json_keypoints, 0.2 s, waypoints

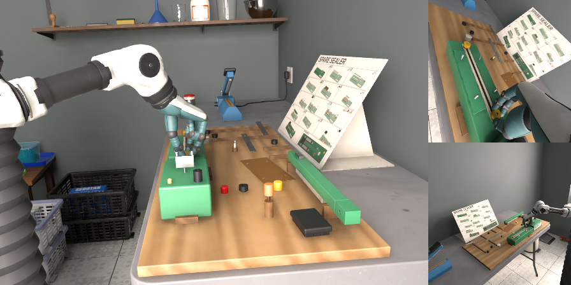R 434 -340 89, 0 0 -100, 100 6 0, 7, tips 12 36 124, 26 59 126, 6 56 124, -9 41 57, -21 40 52. Base. Camera 29 -969 315, 59 76 -27, 78 -62 -5
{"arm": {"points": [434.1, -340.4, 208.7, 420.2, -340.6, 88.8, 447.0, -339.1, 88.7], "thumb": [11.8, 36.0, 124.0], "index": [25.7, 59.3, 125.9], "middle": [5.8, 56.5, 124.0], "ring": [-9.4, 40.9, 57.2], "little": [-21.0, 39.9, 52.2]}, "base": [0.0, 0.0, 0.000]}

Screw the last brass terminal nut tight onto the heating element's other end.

{"arm": {"points": [434.7, -338.0, 209.6, 425.5, -334.1, 89.6, 443.7, -342.3, 89.6], "thumb": [21.0, 67.0, 109.0], "index": [20.7, 41.0, 118.1], "middle": [5.4, 46.1, 118.9], "ring": [-10.4, 41.9, 56.2], "little": [-20.6, 40.1, 52.1]}}
